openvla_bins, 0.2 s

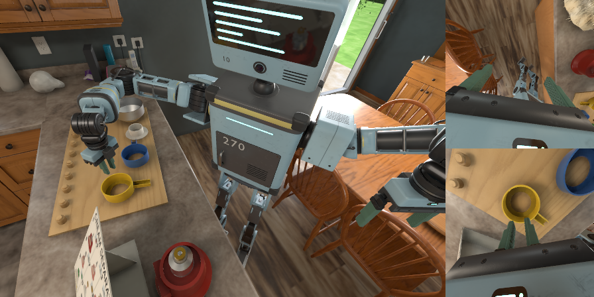R -429 75 788, -6 73 68, 34 -62 70, 20. L 365 159 459, -6 72 69, -100 -3 -5, 110. Base. Camera 797, 6 -72 -69

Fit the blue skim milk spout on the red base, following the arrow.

118 106 166 126 138 137 47 128 128 128 128 128 128 255 128 128 128
